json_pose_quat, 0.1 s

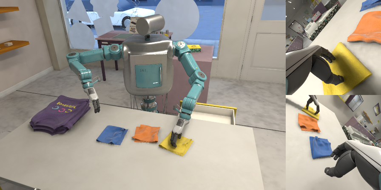R 471 -351 937, 0 0 -100, 91 41 0, 40, tips 15 19 124, 22 74 125, 4 74 125. L 669 126 817, 1 -1 -100, -82 58 -1, 60, tips 15 -9 125, 22 -84 126, 4 -85 125. Base. Camera 1570 -64 1618, -88 1 -48, 3 100 -4
{"right": {"position": [0.471, -0.351, 0.937], "rotation": [0.001, -0.544, -0.839, 0.000], "gripper": 0.040, "thumb": [0.015, 0.019, 0.124], "index": [0.022, 0.074, 0.125], "middle": [0.004, 0.074, 0.125]}, "left": {"position": [0.669, 0.126, 0.817], "rotation": [0.001, -0.459, 0.888, -0.005], "gripper": 0.060, "thumb": [0.015, -0.009, 0.125], "index": [0.022, -0.084, 0.126], "middle": [0.004, -0.085, 0.125]}, "base": [0.000, 0.000, 0.000]}

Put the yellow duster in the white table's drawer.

{"right": {"thumb": [0.016, 0.019, 0.124], "middle": [0.004, 0.073, 0.125]}, "left": {"position": [0.664, 0.130, 0.815], "rotation": [0.002, -0.461, 0.887, -0.003], "gripper": 0.061, "thumb": [0.016, -0.009, 0.125], "middle": [0.005, -0.085, 0.125]}}
